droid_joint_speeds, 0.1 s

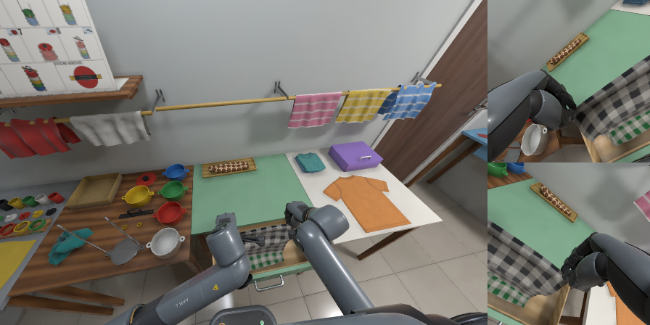R joints -24 22 -21 136 1 -72 20, 393 -212 1009, -4 0 -100, 100 9 -4, 0, tips 18 46 121, 24 55 124, 6 52 123, -14 43 56. L joints 6 24 -64 123 -18 -93 71, 375 12 1005, -4 -1 -100, -100 -8 4, 0, tips 17 -42 121, 24 -56 124, 6 -53 122, -14 -43 56. Torso joints 848. Base. Head -6 45. Camera 131 -8 1606, 71 -7 -70, -10 -100 0

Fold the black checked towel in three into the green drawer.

[0.00, 0.00, 0.00, 0.00, 0.00, 0.00, 0.00, 1.00, 0.000, 0.000, 0.000, 0.000, 0.000, 0.000, 0.000, 0.000, 0.000, 0.000, 0.000, 0.000, 0.00, 0.00, 0.00, 0.00, 0.00, 0.00, 0.00, 1.00, 0.000, 0.000, 0.000, 0.000, 0.000, 0.000, 0.000, 0.000, 0.000, 0.000, 0.000, 0.000, 0.000, 0.000, 0.000, 0.00, 0.00, 0.00]
